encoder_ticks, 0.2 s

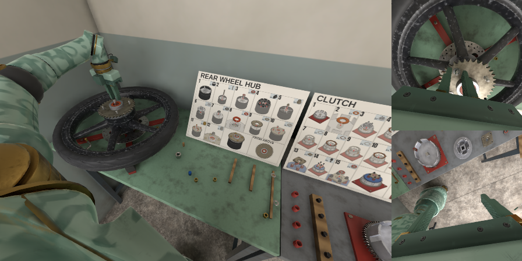R joints 30 137 -22 114 161 -93 29, 313 -477 341, 1 1 -100, 1 -100 -1, 110. L joints 94 79 -82 57 -129 112 -46, 418 679 167, -1 0 -100, 21 -98 0, 24. Torso joints 292. Base. Head 35 45. Camera 151 47 530, 58 41 -71, 57 -82 0
2388,3605,1795,3342,3874,985,2377,110,3121,2951,1109,2701,577,3326,1519,24,292,0,0,2048,2445,2559

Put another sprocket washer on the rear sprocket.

2388,3605,1795,3342,3874,985,2376,110,3152,2958,1112,2738,541,3376,1522,30,292,0,0,2048,2444,2560
